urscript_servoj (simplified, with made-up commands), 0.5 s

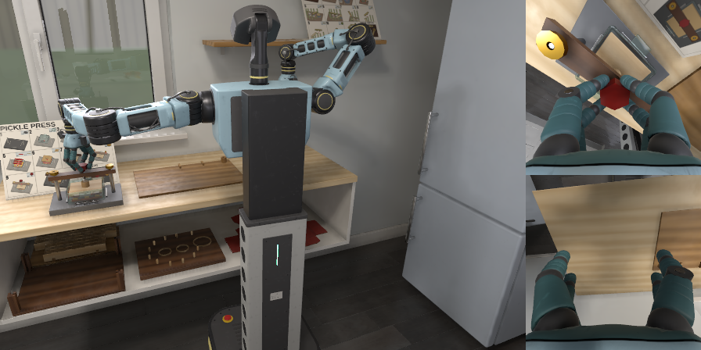R joints -6 137 28 126 -43 76 134, 348 -217 317, 0 0 -100, 0 100 0, 112, tips 19 -66 131, 19 66 131, -19 66 131, -19 -66 131. L joints 104 112 -102 93 -96 92 -64, 275 630 147, 0 0 -100, 70 -71 -1, 13, tips 19 16 130, 19 -13 133, -19 -16 130, -19 20 131. Torso joints 750. Base. Camera -1171 377 656, 88 -28 -38, -30 -95 1
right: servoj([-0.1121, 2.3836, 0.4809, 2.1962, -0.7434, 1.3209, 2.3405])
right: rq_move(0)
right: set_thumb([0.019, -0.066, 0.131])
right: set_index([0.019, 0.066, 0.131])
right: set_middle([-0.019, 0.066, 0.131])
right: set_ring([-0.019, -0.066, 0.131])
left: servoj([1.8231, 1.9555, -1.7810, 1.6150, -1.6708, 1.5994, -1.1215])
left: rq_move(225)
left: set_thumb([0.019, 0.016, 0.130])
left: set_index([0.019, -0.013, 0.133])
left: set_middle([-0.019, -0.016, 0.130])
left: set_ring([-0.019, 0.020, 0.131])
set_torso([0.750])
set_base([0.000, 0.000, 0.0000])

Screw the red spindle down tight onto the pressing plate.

right: servoj([-0.1084, 2.3789, 0.4761, 2.2017, -0.7472, 1.3190, 2.3410])
left: servoj([1.8068, 1.9593, -1.7742, 1.6225, -1.6617, 1.5884, -1.9991])
left: rq_move(254)
left: set_thumb([0.019, 0.010, 0.127])
left: set_index([0.019, 0.009, 0.122])
left: set_middle([-0.019, -0.002, 0.125])
left: set_ring([-0.019, 0.003, 0.124])
set_torso([0.751])
set_base([0.000, 0.000, -0.0002])
